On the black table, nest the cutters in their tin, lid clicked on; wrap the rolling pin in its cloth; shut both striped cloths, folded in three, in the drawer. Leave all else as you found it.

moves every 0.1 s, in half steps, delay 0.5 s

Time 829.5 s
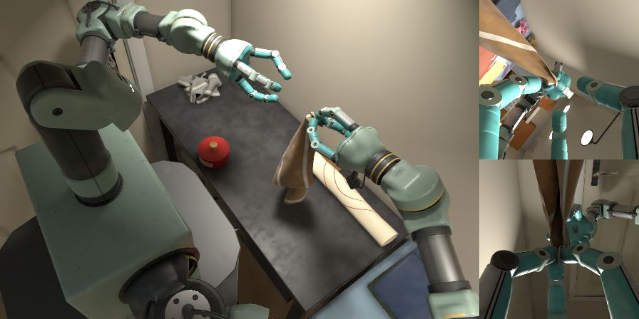C553 R538630374444512582425452456000t500491644i507505643m494499641e569634256 L519629398583521449555464575046t500531646i527484646m473484647e408632458

R502482494515482455500 L509562501477516492500
R502484494518478454500 L507560500477516492500
R500484493520478456500 L506552499478514493500
R500484493520476456500 L504542498483512493500
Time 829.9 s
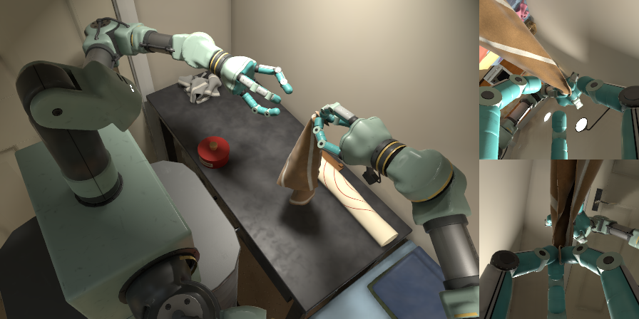C553 R540626371452531582413474459000t500491644i507505643m494499641e568622254 L521640398579510439561472574046t500531646i527484646m473484647e409645457

R502484494520478458500 L504528498489508495500
R502484494519478457500 L501516498
R501484496520478458500
R501484496520478456500
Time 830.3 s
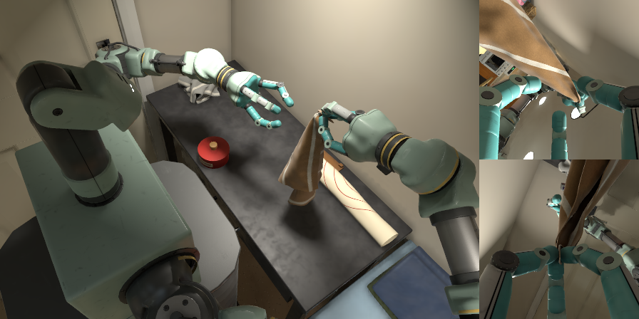C553 R541624370453536581413498451000t500491644i507505643m494499641e568620255 L523650398573499432566479572046t500531646i527484646m473484647e412661453

R501484496520478456500e501488510
R501484496520476456500
R499484494519476457500
R499484494520476458500
